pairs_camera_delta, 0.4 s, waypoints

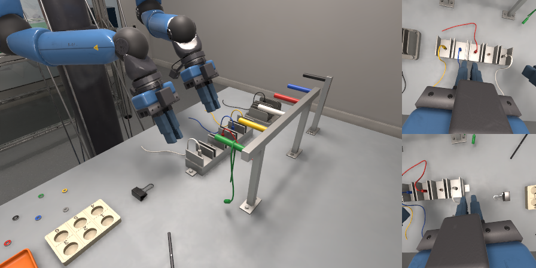R -67 6 560, 38 88 27, -59 46 -66, 12. L 34 -79 664, 39 90 18, -69 42 -60, 12. Base. Camera 424, -1 -83 -56

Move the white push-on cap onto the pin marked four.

R: position x=+58 y=+1 z=+12 rotation rx=-1.6 ry=+4.6 rz=+0.7 | L: position x=-9 y=-65 z=+49 rotation rx=+2.6 ry=+4.0 rz=+5.0 grip=-1 | base forward=+0 left=+0 turn_left=+0.0
